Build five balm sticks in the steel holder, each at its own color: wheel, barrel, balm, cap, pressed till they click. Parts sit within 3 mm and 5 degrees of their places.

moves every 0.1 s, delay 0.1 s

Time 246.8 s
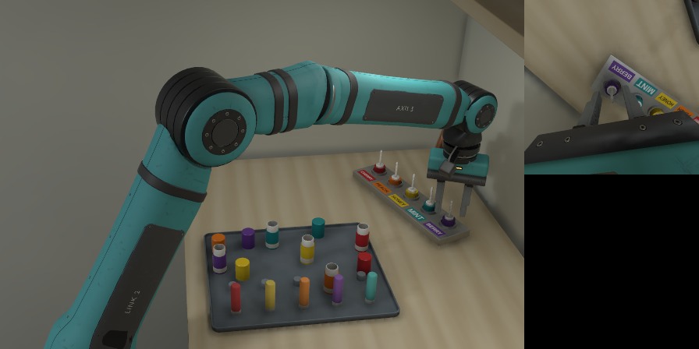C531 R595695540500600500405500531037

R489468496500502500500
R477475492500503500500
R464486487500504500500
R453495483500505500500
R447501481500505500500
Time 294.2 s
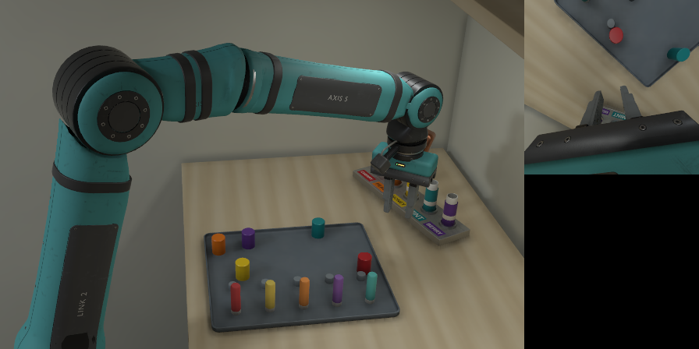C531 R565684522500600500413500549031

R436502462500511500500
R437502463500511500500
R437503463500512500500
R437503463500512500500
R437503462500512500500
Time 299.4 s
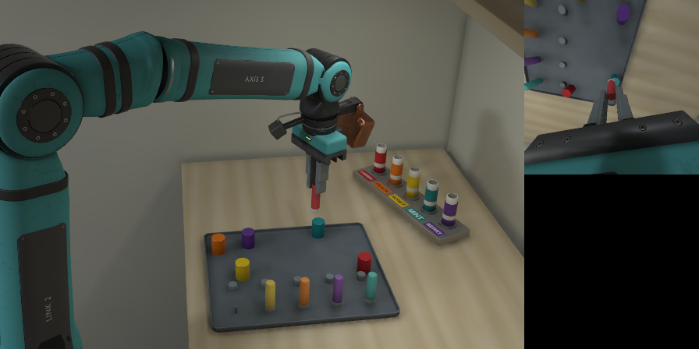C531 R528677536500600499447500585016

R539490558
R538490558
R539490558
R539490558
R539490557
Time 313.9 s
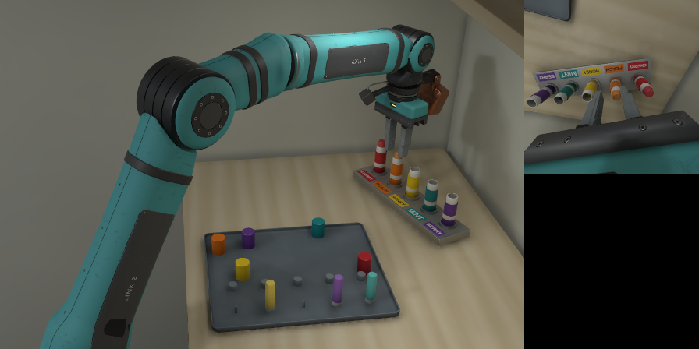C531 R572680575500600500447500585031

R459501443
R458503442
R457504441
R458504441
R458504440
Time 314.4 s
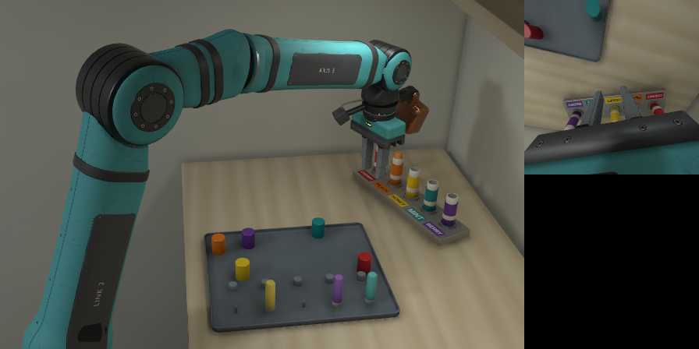C531 R556681553500600500447500585031

R458504441
R458504441
R458504441
R458504441
R457504441
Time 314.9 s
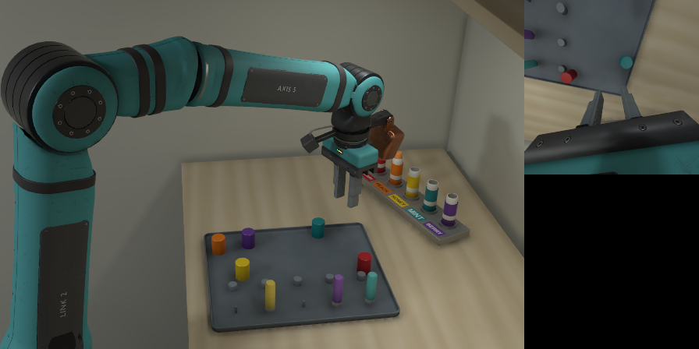C531 R539684530500600500447500585031

R458504441
R458504441
R458504441
R458504441
R458504442
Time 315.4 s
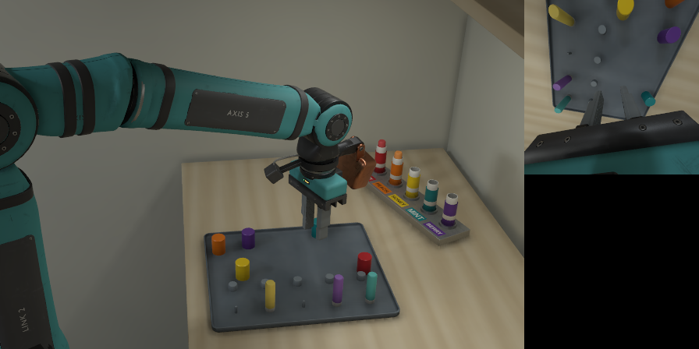C531 R522686507500600500447500585031

R458504442
R461504446
R465503451
R473502462
R480501473
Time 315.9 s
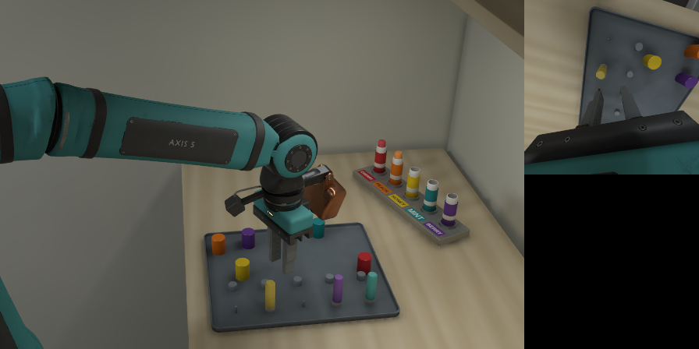C531 R506688486500600500447500585031

R488501484
hold
hold
hold
hold
hold
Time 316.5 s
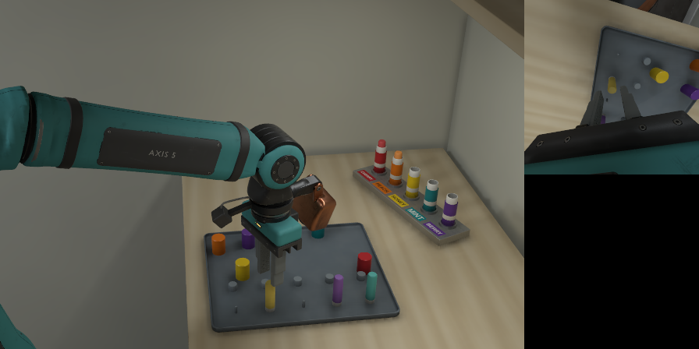C531 R502688480500600500447500585031

hold
R499499501
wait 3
R499507500
R500514500
R500517500
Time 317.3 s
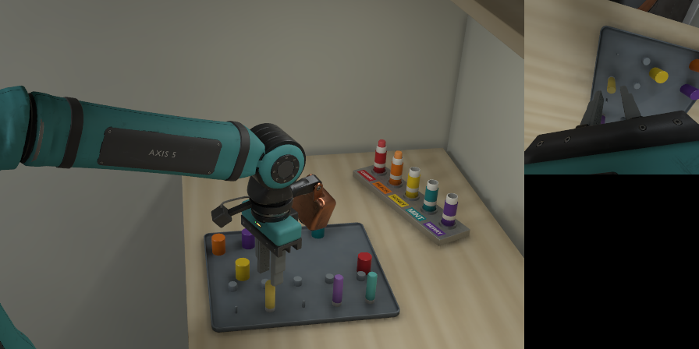C531 R502688481500600500447500585031

R500514500
R499508500
hold
hold
hold
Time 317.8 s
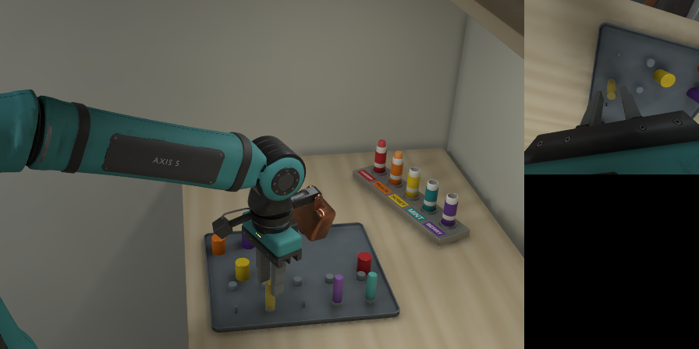C531 R502694481499600500447500585031

hold
R499499499500500499482
hold
hold
hold
R499494500
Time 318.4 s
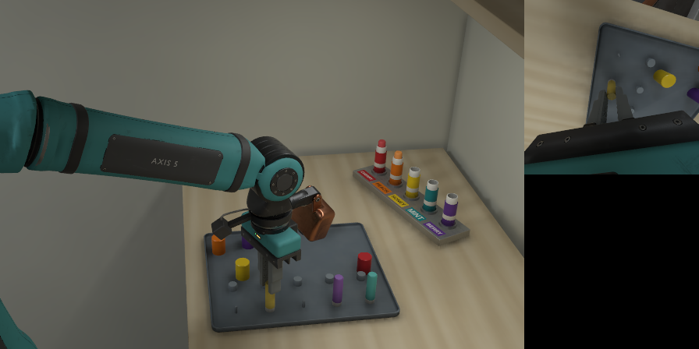C531 R502694480500600500447500585016

R499486500
R503477504
R510472512500499500500
R520474523500497500500
R531479536500495501500
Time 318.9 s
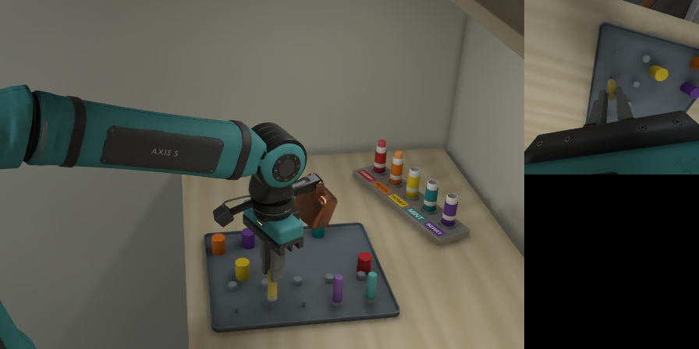C531 R504687482500600500446500584016

R539484545500495501500
R544487550500494500500
R545488552500494500500
R545489552501494500500
R546489553501494500500
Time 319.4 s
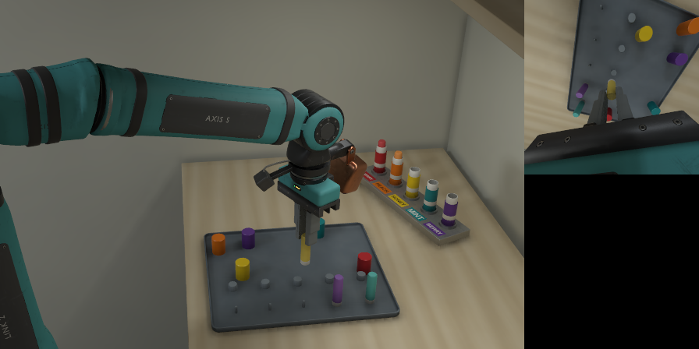C531 R519682498500600499441500580016

R546489553501494500500
R546488553500494499500
R546488552500494499500
R546488552501494499500
R545489552501494500500
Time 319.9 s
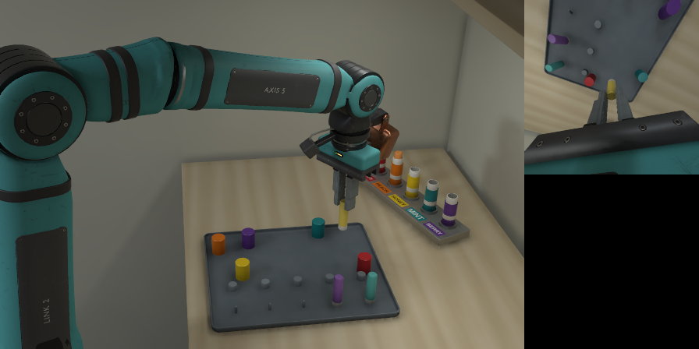C531 R540677521500600499433500575016

R546489552501494500500
R546489552500494500500
R546488552500495500500
R545488552500495499500
R545488552501494499500
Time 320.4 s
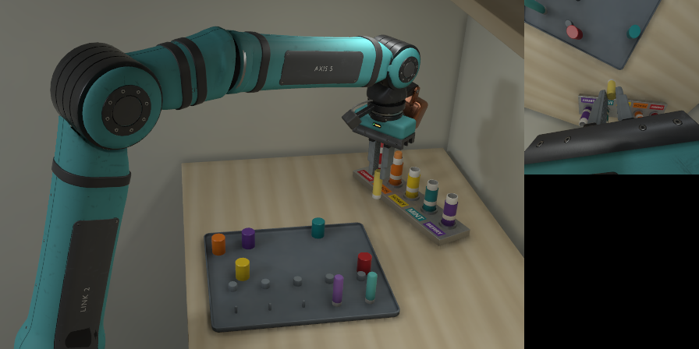C531 R557673540499600499428500570016

R545488552501494499500
R544489549501494500500
R540491546500495500500
R532496537500496500500
R522502526500497500500
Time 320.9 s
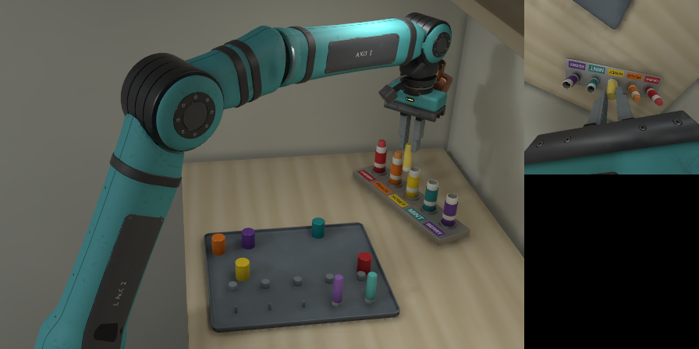C531 R576669560500600500423500564016

R513505514
R506504506
hold
hold
hold
R499502499
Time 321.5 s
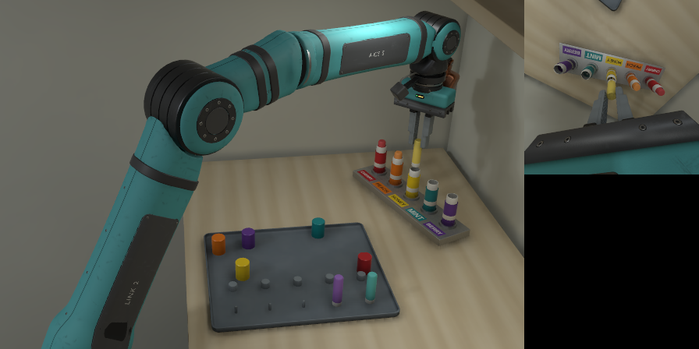C531 R582671567500600500421500562016

R499506499
R499510498
R499513499
R499515499
R499516499
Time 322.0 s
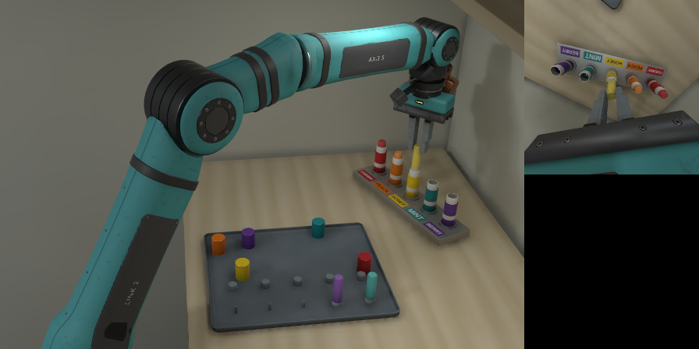C531 R582675567500600500421500562016

R499520499
R499524499
R499523499
R499518499
hold
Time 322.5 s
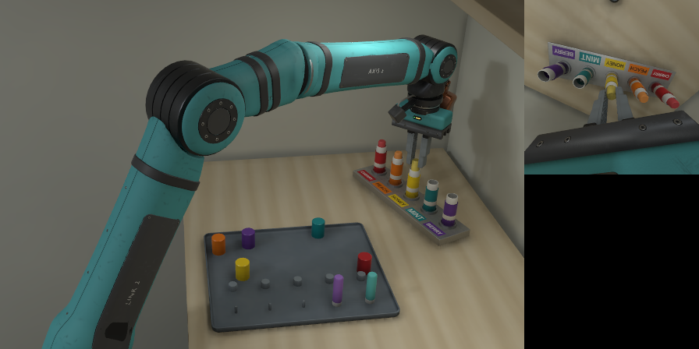C531 R582684567500600500421500562016

hold
hold
R499500500500500500515
hold
hold
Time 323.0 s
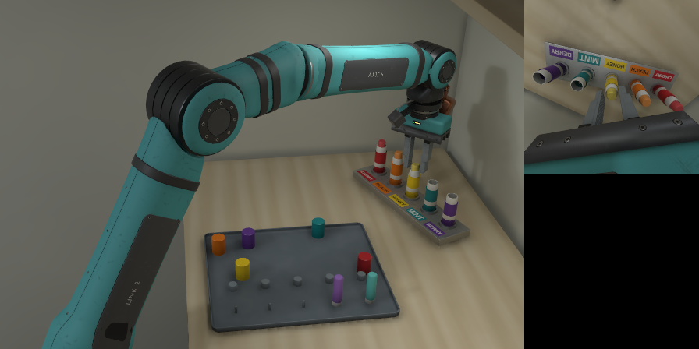C531 R582686567500600500421500562031

R499498499
R499496499
R499489498
R497482495
R492480483500501499500
R486485468500502499500
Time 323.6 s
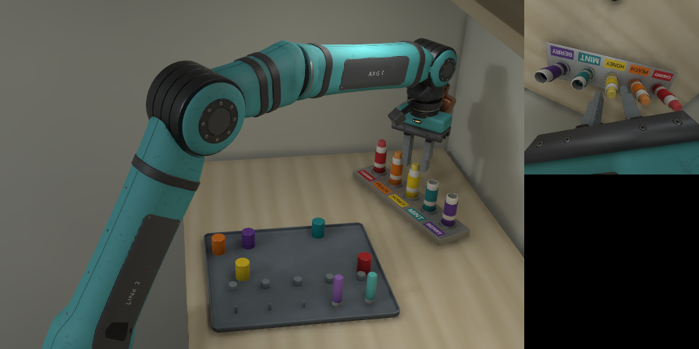C531 R582684566499600500421500562031

R480493452500503500500
R475499442500503500500
R473503436500504500500
R473505434500504500500
R472506434500504500500
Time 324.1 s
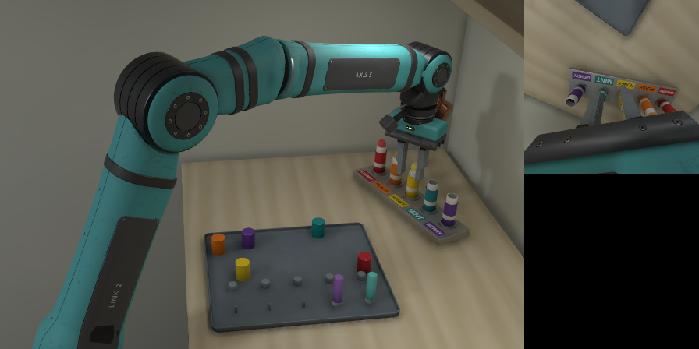C531 R576681552500600500423500564031

R472506434500504500500
R472506434500504500500
R472506433500504500500
R473506434500504500500
R473506434500504500500
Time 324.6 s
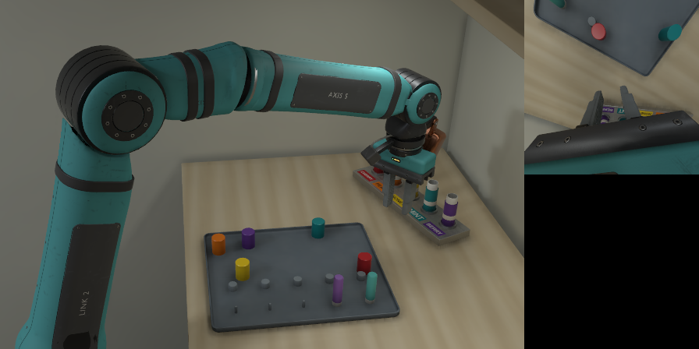C531 R564684526500600500427500568031

R472506434499504500500
R472506435499504500500
R474506439
R477505445500503500500
R482503457
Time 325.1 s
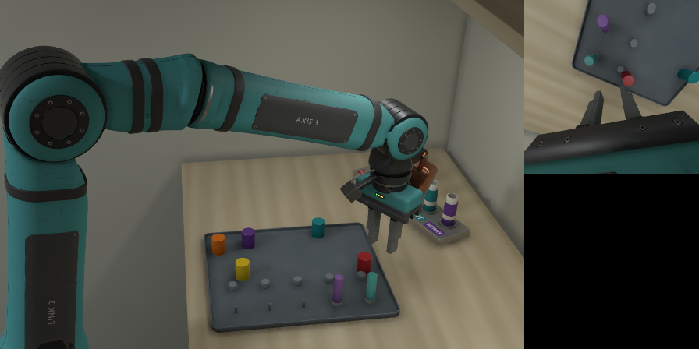C531 R552687497500600500431500573031

R487502469500502500500
R492501482
hold
hold
hold
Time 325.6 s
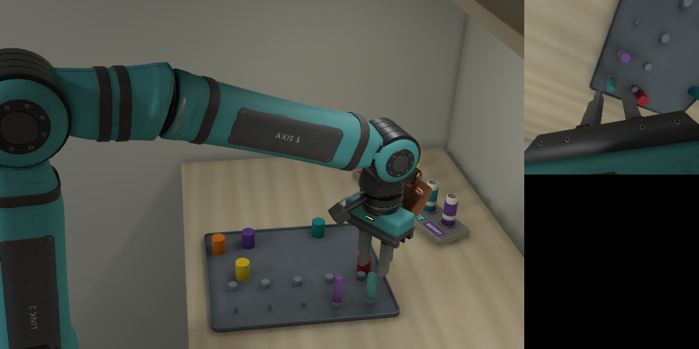C531 R547689486500600500433500574031

R499498499
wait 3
R499498499
hold
hold
R499506499
R499513499
R500516499
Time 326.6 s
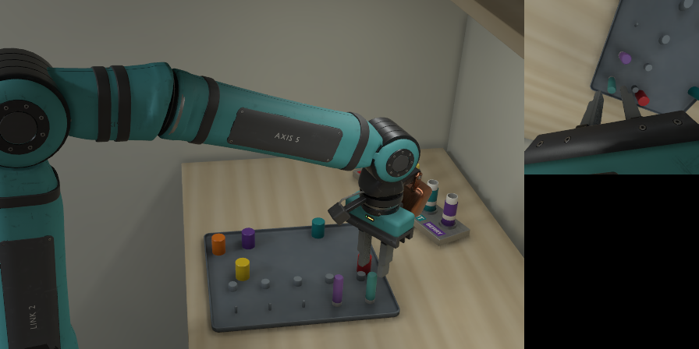C531 R547689485500600500433500574031

R500513499
R499508499
hold
hold
R499499500
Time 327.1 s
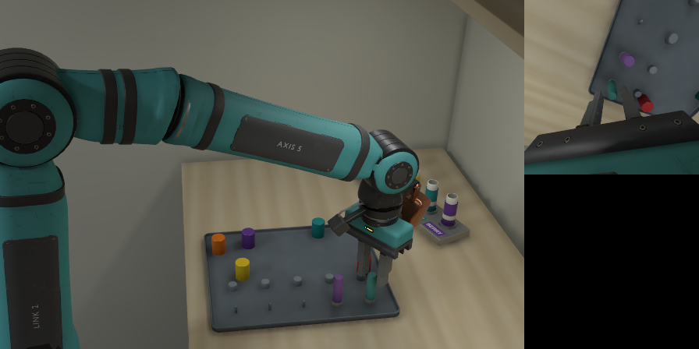C531 R547694485500600500433500574031

hold
hold
R499498499500500500483
hold
hold
hold
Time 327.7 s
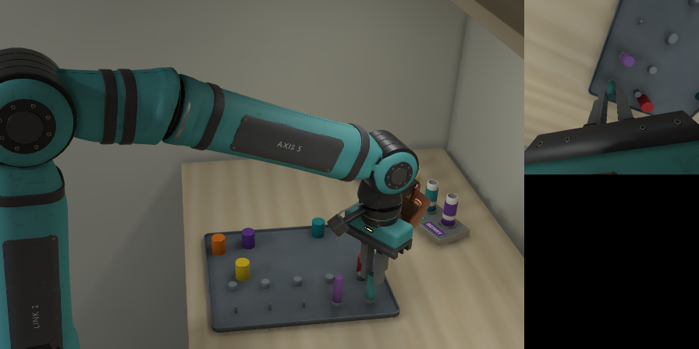C531 R547694485500600500433500574016

R500494499
R500486500
R502477504
R506472511500498500500
R513471524500496500500
R521476537500494500500
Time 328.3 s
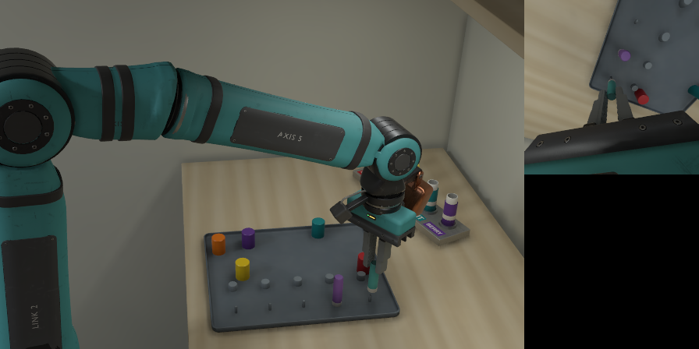C531 R548687487500600500432500574016

R528480549500493500500
R531483554500492500500
R532483557500492500500
R532483557500491500500
R533484558501491499500
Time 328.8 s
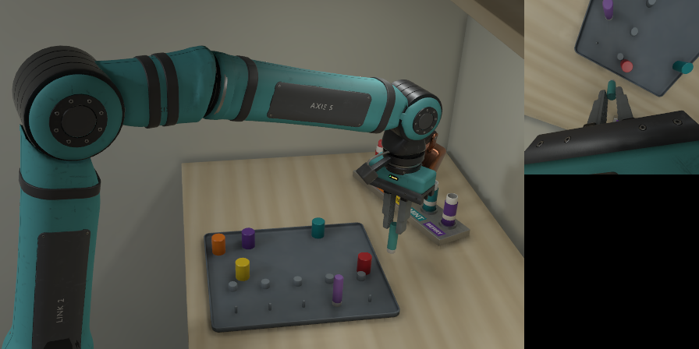C531 R560680506499600499425500566016

R533484558501492499500
R533484558501492500500
R533484558500492500500
R533484558500492500500
R533484558500492500500
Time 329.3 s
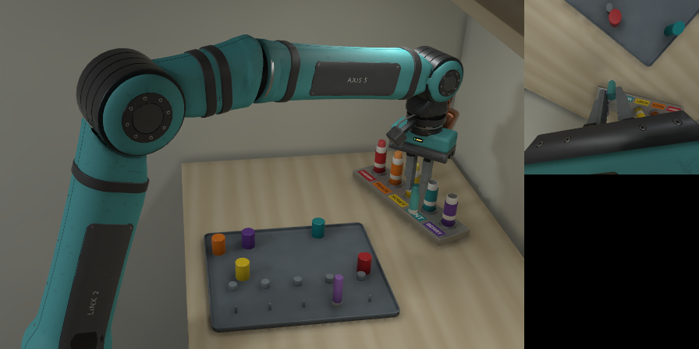C531 R574674529500600499418500557016

R531484555501492500500
R529487551501493500500
R523492541501494499500
R516500528500495499500
R509504516
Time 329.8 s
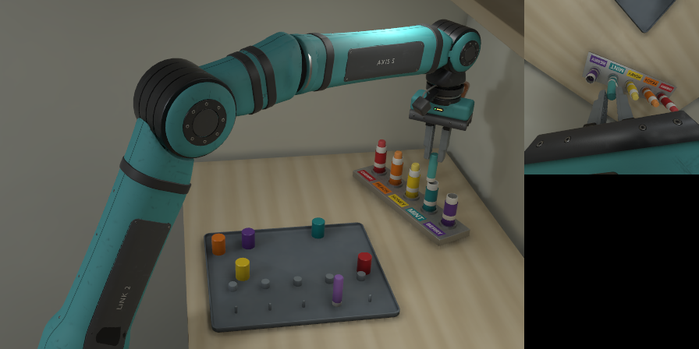C531 R587669550500600500413500549016

hold
hold
R499499500501500500500
hold
hold
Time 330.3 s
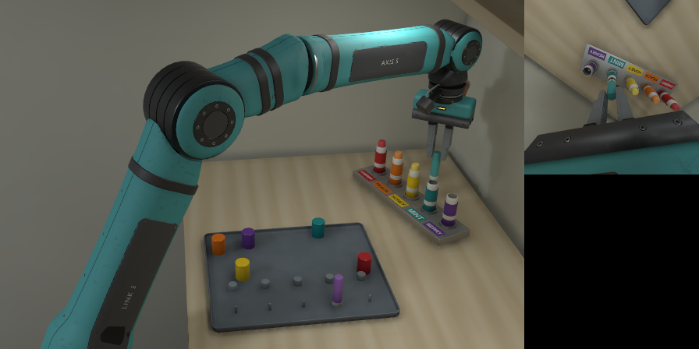C531 R589671553500600500412500547016

R499503500
R500507500
R500511500
R499513499
R499515499
